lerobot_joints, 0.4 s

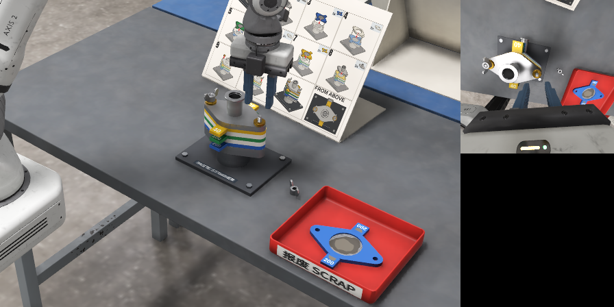R joints 44 24 97 0 60 -58, 443 -371 188, 0 1 -100, 23 -97 -1, 31. Torso joints 507. Base. Camera -645 -1010 978, 68 44 -59, 56 -83 2
{"j1.pos": 44.2, "j2.pos": 23.9, "j3.pos": 96.7, "j4.pos": 0.3, "j5.pos": 59.7, "j6.pos": -57.5, "grip.pos": 28, "t1.pos": 506.9, "forward.pos": 0.0, "left.pos": 0.0, "turn_left.pos": 0.0}

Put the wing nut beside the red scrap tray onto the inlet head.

{"j1.pos": 49.1, "j2.pos": 34.5, "j3.pos": 90.9, "j4.pos": 0.3, "j5.pos": 54.8, "j6.pos": -86.4, "grip.pos": 28, "t1.pos": 506.9, "forward.pos": 0.1, "left.pos": 0.0, "turn_left.pos": 0.0}
